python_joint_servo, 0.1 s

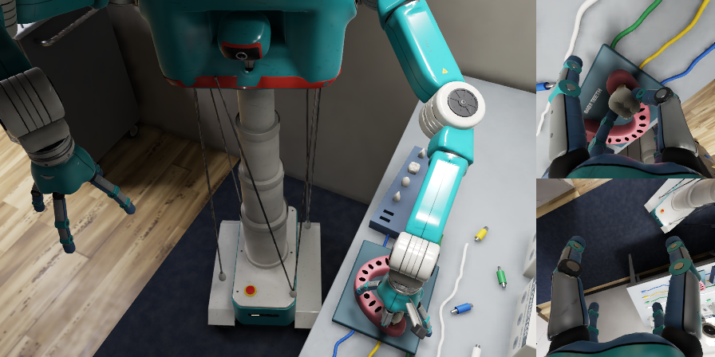R joints 101 48 -88 69 -70 89 131, 556 -218 405, 0 0 -100, 0 100 0, 126, tips 0 -73 123, 72 0 123, 0 72 123, -72 0 123. L joints 56 36 -63 52 -108 74 -8, 558 313 75, 0 0 -100, 84 -54 0, 29, tips 0 20 122, 76 0 122, 0 -22 122, -76 0 121. Torso joints 637. Base. Camera 982 114 988, -64 -6 -76, -5 100 -3
right.servo_j([1.767, 0.830, -1.542, 1.210, -1.226, 1.555, 2.282])
right.gripper.move(0.126)
right.move_thumb(0.000, -0.073, 0.123)
right.move_index(0.072, 0.000, 0.123)
right.move_middle(0.000, 0.072, 0.123)
right.move_ring(-0.072, 0.000, 0.123)
left.servo_j([0.980, 0.635, -1.092, 0.911, -1.887, 1.286, -0.143])
left.gripper.move(0.029)
left.move_thumb(0.000, 0.020, 0.122)
left.move_index(0.076, 0.000, 0.122)
left.move_middle(0.000, -0.022, 0.122)
left.move_ring(-0.076, 0.000, 0.121)
torso.move(0.637)
base.move(0.000, 0.000, 0.000)

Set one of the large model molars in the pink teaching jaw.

left.servo_j([0.976, 0.625, -1.095, 0.897, -1.889, 1.277, -0.149])
left.gripper.move(0.014)
left.move_thumb(0.000, 0.010, 0.118)
left.move_middle(0.000, -0.007, 0.116)
